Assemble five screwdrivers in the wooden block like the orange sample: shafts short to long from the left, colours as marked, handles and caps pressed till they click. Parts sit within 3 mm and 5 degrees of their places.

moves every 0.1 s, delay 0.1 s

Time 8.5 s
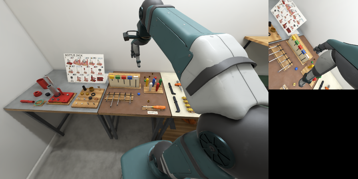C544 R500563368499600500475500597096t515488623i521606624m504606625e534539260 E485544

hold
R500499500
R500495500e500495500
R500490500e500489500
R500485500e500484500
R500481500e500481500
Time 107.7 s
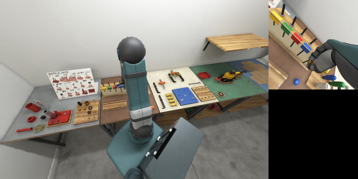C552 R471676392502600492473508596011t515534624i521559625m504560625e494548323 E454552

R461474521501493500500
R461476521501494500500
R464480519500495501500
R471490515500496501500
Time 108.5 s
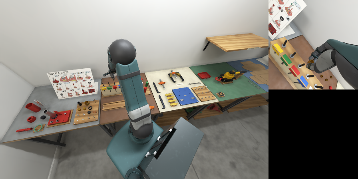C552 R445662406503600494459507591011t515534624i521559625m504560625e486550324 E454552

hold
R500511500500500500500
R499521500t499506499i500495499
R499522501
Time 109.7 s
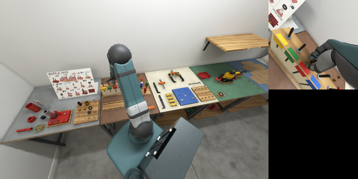C552 R445681406503600494459506591011t514533624i522559626m504560626e482559334 E454552

R500500500t500495500i500505500m500505500
Ri499506500m500505500
Rt501498500i499504500m500502500
Ri500501500
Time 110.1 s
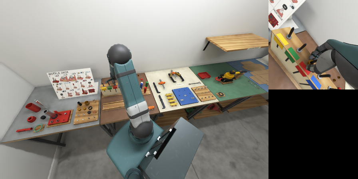C552 R445681406503600494459506591021t514528625i522564626m504564626e482559334 E454552

hold
hold
R500487500
R501474502t500499500i500501500m500502500
R508469508500502500500
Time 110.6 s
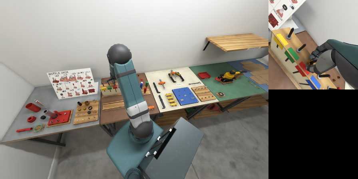C552 R445679406503600494459506591021t515528625i522565626m504565626e482557333 E454552

R517472516500505500500
R526485526500507500500
R534498534501508500500
R537507536501509500500
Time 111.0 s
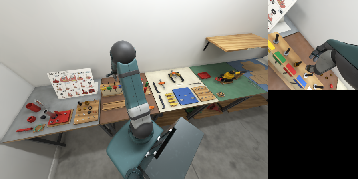C552 R451668413502600495465506593024t515528625i522566626m504567626e487554331 E454552

R538509536501509500500
R538509536502509500500
R537510536502508500500
R537514535502508500500
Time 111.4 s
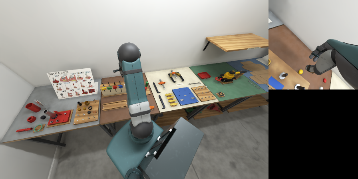C552 R467672429501600496478505597024t515527625i522566626m504567626e492560340 E454552

R537517534502507500500
R534523532502506500500
R531529529502506500500
R526537524502505500500
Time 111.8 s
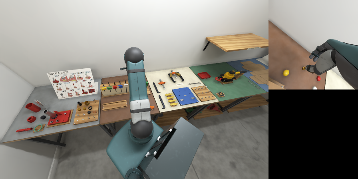C552 R482679444500600497488503599024t515527625i522566626m504567626e497570350 E454552

R521542519502503500500
R515545513502502500500
R509544508501502500500
R505536504501501500500
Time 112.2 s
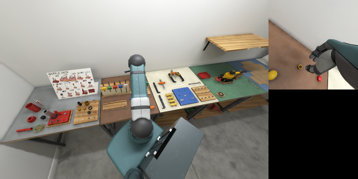C552 R492697453500600499494501600024t515527625i522566626m504567626e501586359 E454552

R503526501
R501514500
hold
hold
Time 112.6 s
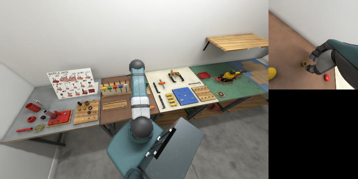C552 R493709454500600500495500600024t515527625i522566626m504567626e501595362 E454552

hold
hold
R497509500
R494518500500499500500
R496520500
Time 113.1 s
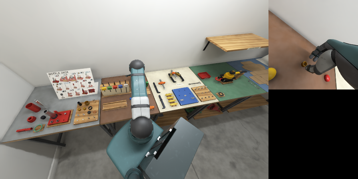C552 R493710454500600500495500600024t515527625i522566626m504567626e501596363 E454552

R499517500
R500510499
hold
hold
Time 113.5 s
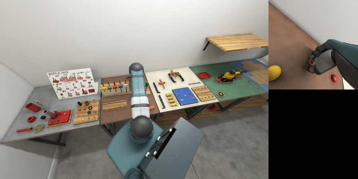C552 R492718454500600500494500600024t515527625i522566626m504567626e501602364 E454552

Rt500506500i500493500m500494500
hold
Rt500506500i500492500m500494500
Rt500505500i500492500m500494500
Rt500500499i499498499m500494500
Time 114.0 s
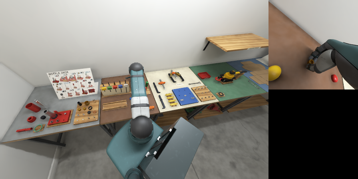C552 R492718454500600500494500600014t515532625i522560626m504561626e501602364 E454552

R500500500t500500499m500494499
Rt501507498i499493498m501499499
Rt501511498i500492498
Rt501509498
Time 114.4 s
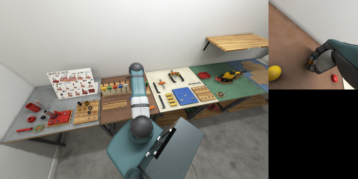C552 R492718454500600500494500600012t515531625i521558626m504557626e501602364 E454552

Ri500494498m500499499
Rm500498499
hold
hold
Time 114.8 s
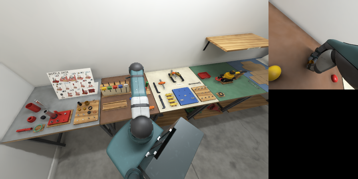C552 R492718454500600500494500600011t514532625i522557626m504559626e501602364 E454552

R500486500
R499470499
R495459493500499500500
R490454486500498500500t502508498
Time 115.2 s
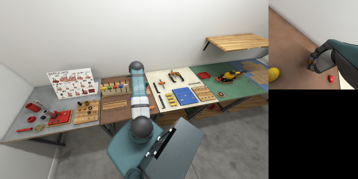C552 R491711454500600500494500600011t514532625i522557626m504559626e501596363 E454552

R485453479500497500500t502509498i499494498
R481456474499496500500m500497499
R478460470499496500500
R476463467499495500500i499493498
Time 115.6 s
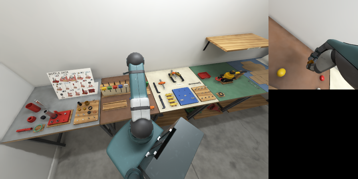C552 R485691445500600501490499599010t515532625i522557626m504558626e498577354 E454552

R474466465499495500500
R473468464499494500500
R473469464499494500500
R472469463499494500500
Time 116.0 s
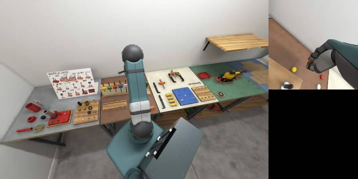C552 R475676431500600501482499598010t515532625i522557626m504558626e495561341 E454552

R472471463499493500500
R473475465499493500500
R478486472500494500500
R484495479500496500500
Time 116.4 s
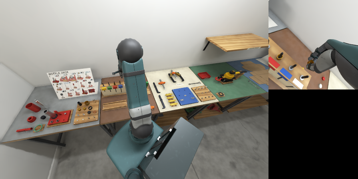C552 R464663415500600500472500596010t515532625i522557626m504558626e493550327 E454552

R490500489499498500500
hold
hold
hold
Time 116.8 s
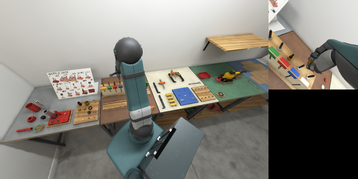C552 R460662409500600500468500595010t515532625i522557626m504558626e492548324 E454552

hold
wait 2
R499500500
hold
hold
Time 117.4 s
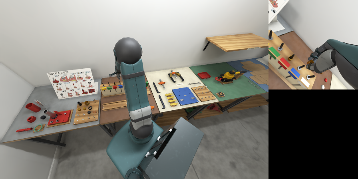C552 R459662409500600500468500595010t515532625i522557626m504558626e492548324 E454552

hold
R500510500
R500520500
R500521500
R500517501
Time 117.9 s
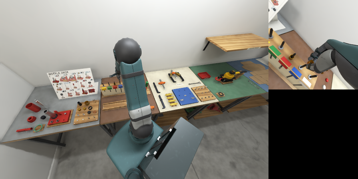C552 R459667409500600500468500595010t515532625i522557626m504558626e491550326 E454552

R500519500
R500522499
R500523500
R500521500t501507498i500495498m500498499
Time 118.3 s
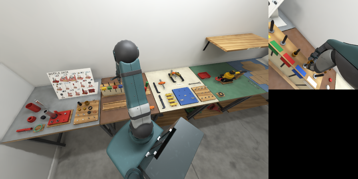C552 R459675409500600500468500595010t515532625i522557626m504558626e489554331 E454552

R500513500t500502500i500498500m500499500
Rt500499500i500501500m500501500
Rt500497500i499503500m500503500
Rt500495500i500505500m500506500
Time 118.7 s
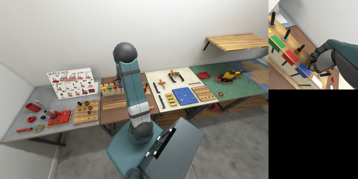C552 R459681409500600500468500595012t515531625i522558627m504559626e488557335 E454552

Rt501495500i499510499m500506500
Rt500499500i500506499
Ri500503499
hold
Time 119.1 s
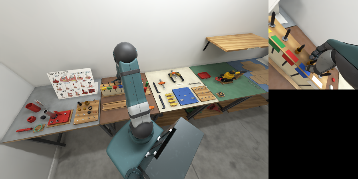C552 R459681409500600500468500595024t515526625i521566626m504565626e488557335 E454552

Ri500499500
Rt500501500
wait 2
R500488500
R501474500t500499500i500501500m500501500
R505465504500501500500
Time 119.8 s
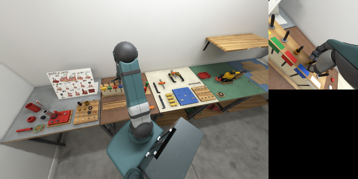C552 R459678409500600500468500595022t515528625i521565626m504565626e488556333 E454552

R511465511500503500500
R520483523500505500500
R529503532500507500500
R532516535500508500500
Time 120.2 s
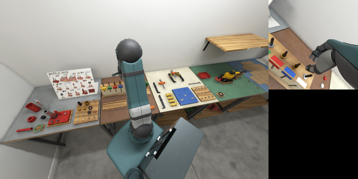C552 R465667417500600500474500597024t515527625i521566626m504566626e492551329 E454552

R531521534500508500500
R531523533500507500500
R531524532501506500500
R532525533501506500500
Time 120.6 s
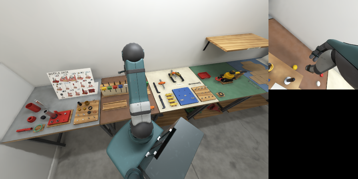C552 R479677431500600499485501599024t515527625i521566626m504566626e496560341 E454552

R531525532501506500500
R530525532501506500500
R530526532501505500500
R530528531500505500500
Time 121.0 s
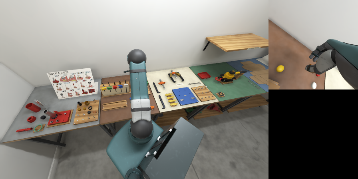C552 R492688445500600500494500600024t515527625i521566626m504566626e501573352 E454552

R528530529501505500500
R525532525501504500500
R521532521501503500500
R514528514
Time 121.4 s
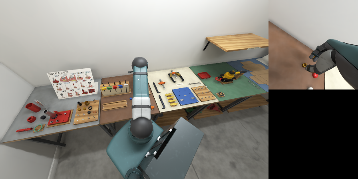C552 R503701457500600499501501600024t515527625i521566626m504566626e506589361 E454552

R508523507501501500500
R503512503
hold
hold
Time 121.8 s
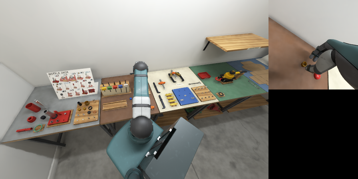C552 R506709461500600500503500600024t515527625i521566626m504566626e508600364 E454552

hold
R497510500500499500500
R495519500
R496520500
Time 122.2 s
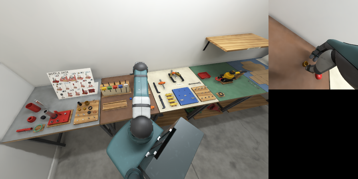C552 R505712460500600500502500600024t515527625i521566626m504566626e507601364 E454552

R498516500
R500509500
R500503500
hold
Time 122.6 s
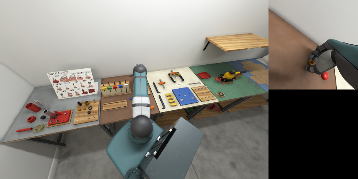C552 R505718461500600500502500600023t515528625i521566626m504566626e507607365 E454552

Rt500507500i500494500m500494500
hold
Rt500507499i500494499m500494499
Rt500507499i500494499m500494499
Rt500503499i500498499m500499499
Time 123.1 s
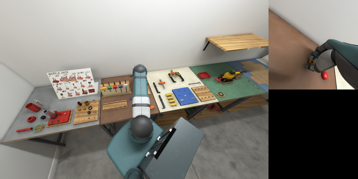C552 R504718460500600500502500600013t515533625i521561626m504561626e507607366 E454552

Rt501506498i499497499m500498499
Rt501509498i499496499
Rt501508498
Rt500507498
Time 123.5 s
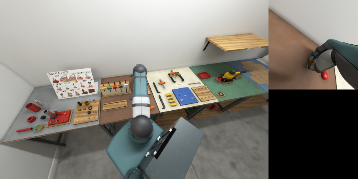C552 R504718460500600500502500600011t515534625i521560625m504560625e507607365 E454552

hold
hold
R500488500
R499475498
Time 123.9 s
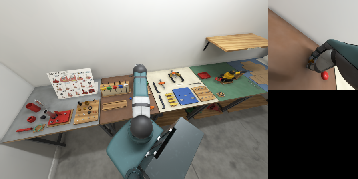C552 R504718460500600500502500600011t515534625i521560626m504560625e507607365 E454552

R495465492500499500500
R490460485500498500500
R486460478500497500500
R483463473499497500500
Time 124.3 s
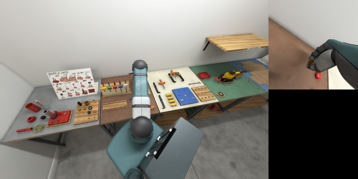C552 R502704457500600501500499600011t515534625i521560626m504560625e506593362 E454552

R481466471499497500500
R480467470499497500500
R479468469499496500500
R478469468499496500500
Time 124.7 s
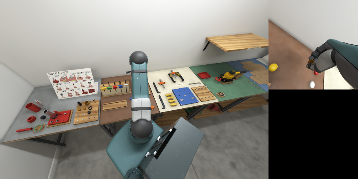C552 R495688445500600501496499600011t515534625i521560626m504560625e503574353 E454552

R478470468499496500500
R478470468499495500500
R478470468499495500500
R477471467500495500500
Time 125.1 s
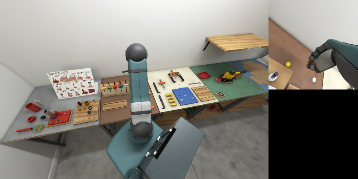C552 R486675431500600500489500599011t515534625i521560626m504560625e499560340 E454552

R478474468500495500500
R479478470499495500500
R483487476499496500500
R488496483499497500500
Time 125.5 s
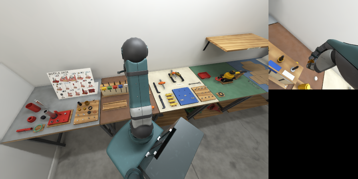C552 R477663417500600501481499598011t515534625i521560626m504560625e497549327 E454552

R492500491t499506498i500495498
hold
hold
hold
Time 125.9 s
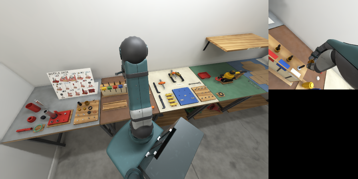C552 R473662412500600500479500598011t514534624i521559625m504560625e496547324 E454552

R500511500
R500522499
R500522500
R500518500
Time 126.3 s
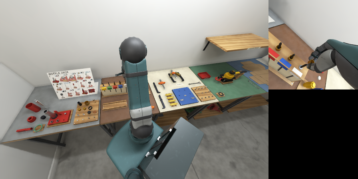C552 R473668412500600500479500598011t514534624i521559625m504560625e496550328 E454552

R500519499
R500523500
R500524500
R500521500t501505499i500497499
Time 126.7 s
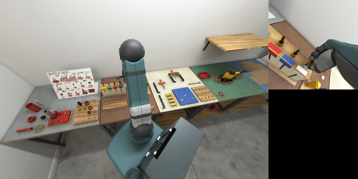C552 R473676412500600500479500598011t514534624i521559625m504560625e494553333 E454552

R500512499t500502500i500499500m500499500
Rt500499500i500501500m500501500
R500500500t500497500i500503500m500504500
Rt500496500i500504500m500505500
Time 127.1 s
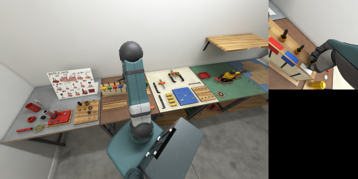C552 R473682412500600500479500598013t514532625i521560625m504561626e494557336 E454552

hold
Rm500501500
Rt501499500i500501500
Ri500501500
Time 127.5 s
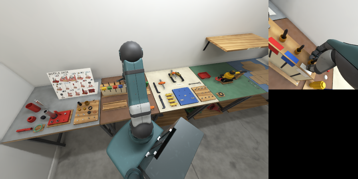C552 R473682412500600500479500598020t514529625i522564625m504565625e494557336 E454552

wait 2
R500487500
R500473501t501498500i500502500m500502500
R504465506500501500500
R509466515500503500500
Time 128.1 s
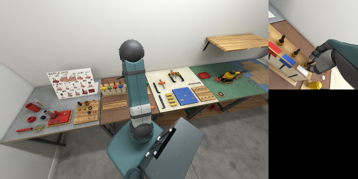C552 R473674412500600500479500598022t515528625i522565625m504566625e494553333 E454552

R517483528500504500500
R523503538500506500500
R525517542500506500500
R525521540500506500500
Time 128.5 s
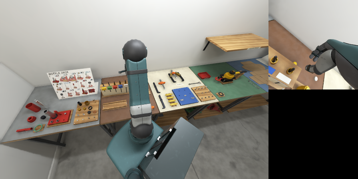C552 R481670425500600500486500599024t515527625i522566625m504567626e498554334 E454552

R525523539501505500500
R526524539501505500500
R525525539501505500500
R525525539501504500500
